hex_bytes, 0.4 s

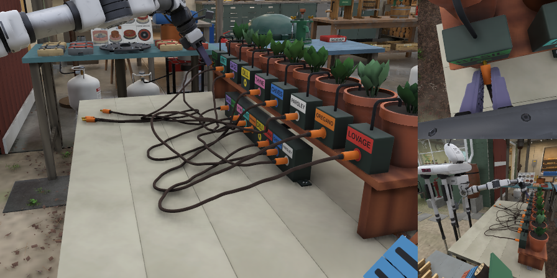R -6 246 1393, 49 86 13, 26 0 -96, 12. Base. Camera 388, 0 36 93, 100 0 0

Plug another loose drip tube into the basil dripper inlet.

85C82383B800800800FFF800800800
